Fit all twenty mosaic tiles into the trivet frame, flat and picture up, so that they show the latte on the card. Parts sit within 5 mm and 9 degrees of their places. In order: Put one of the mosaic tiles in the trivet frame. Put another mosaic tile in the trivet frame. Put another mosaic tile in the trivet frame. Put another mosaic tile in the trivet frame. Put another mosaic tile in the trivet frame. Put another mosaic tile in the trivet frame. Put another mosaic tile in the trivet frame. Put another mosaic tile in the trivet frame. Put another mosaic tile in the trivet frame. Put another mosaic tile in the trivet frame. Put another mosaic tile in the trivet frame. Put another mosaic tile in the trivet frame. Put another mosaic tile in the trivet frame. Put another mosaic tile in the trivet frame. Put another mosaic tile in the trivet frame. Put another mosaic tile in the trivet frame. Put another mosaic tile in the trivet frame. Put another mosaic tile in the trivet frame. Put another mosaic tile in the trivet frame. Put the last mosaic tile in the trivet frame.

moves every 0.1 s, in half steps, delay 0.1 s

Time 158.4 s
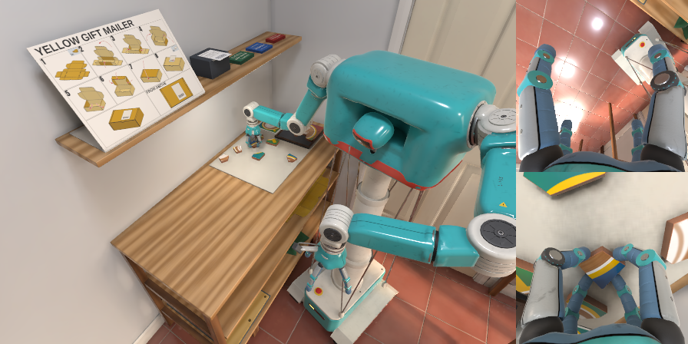C542 R482736577499600501428499570042t500472623i527500623m500527624r473500623e539677532 L539686353499600500436499577126t500573623i573500623m500427623r427500623e606619326

Rt500515494i479500490m500477489r521500490
Rt500516494i477500490m500476489r523500490
R500496500i478500490m500477489
R500488500t500514494
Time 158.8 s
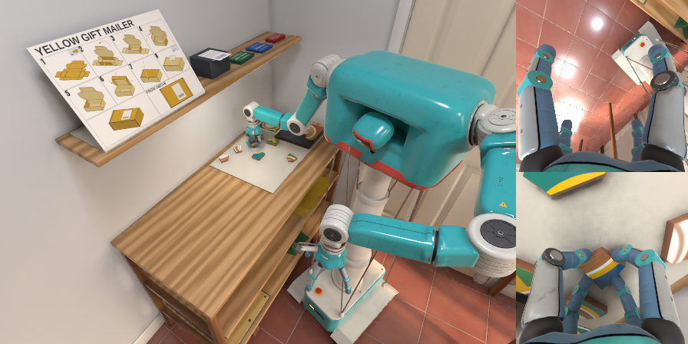C542 R482736577499600501428499570038t500474622i525500622m500525623r475500623e539677532 L539686353499600500436499577126t500573623i573500623m500427623r427500623e606619326

R502476502
R509464507
R518456514500502498500
R540460531501502494500
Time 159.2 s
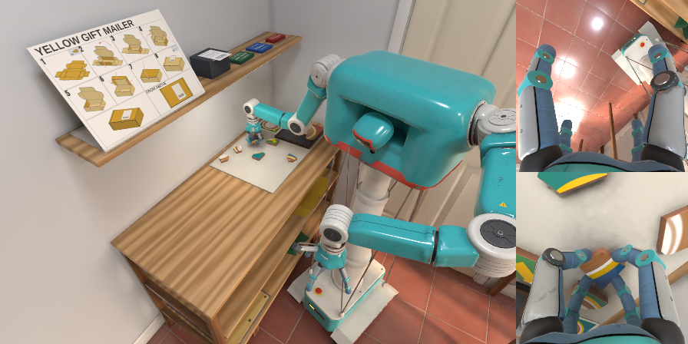C542 R483731578499600501428499570038t500474622i525500622m500525623r475500623e540677533 L539686353499600500436499577126t500573623i573500623m500427623r427500623e606619326

R563468548501502492500
R583482566501500490500
R597492576503500490500
R604498581502502488500
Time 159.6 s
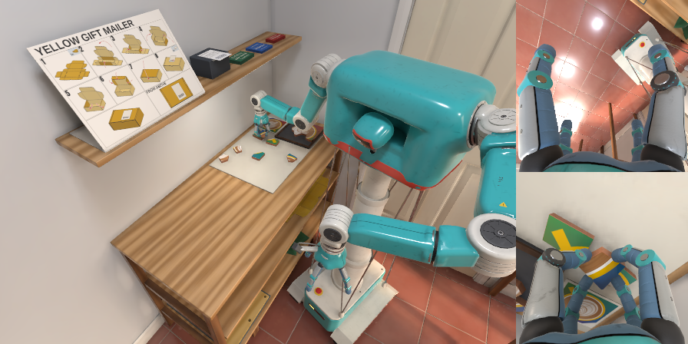C542 R498726589506600502429503570038t500474622i525500622m500525623r475500623e547676539 L539686353499600500436499577126t500573623i573500623m500427623r427500623e606619326

R606500581502502486500
R606500583504502485500e538478539
R603502579504502487500
R594506572503502490500
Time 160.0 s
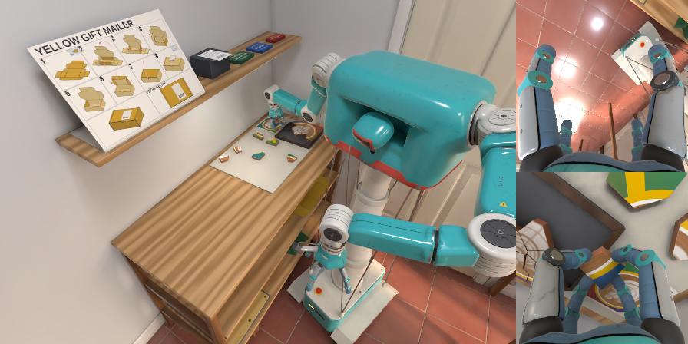C542 R520726607516599504431508572038t500474622i525500622m500525623r475500623e557671548 L539686353499600500436499577126t500573623i573500623m500427623r427500623e606619326

R581508562503500490500
R556506543503500492500
R534504526i479501491r522501490
R514500512
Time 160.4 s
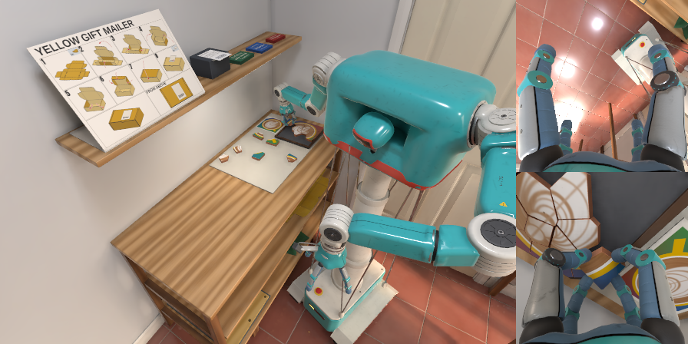C542 R536728618522597505432512572038t500474622i525500622m500525623r475500623e562666554 L539686353499600500436499577126t500573623i573500623m500427623r427500623e606619326

hold
hold
hold
R502502500498500502500
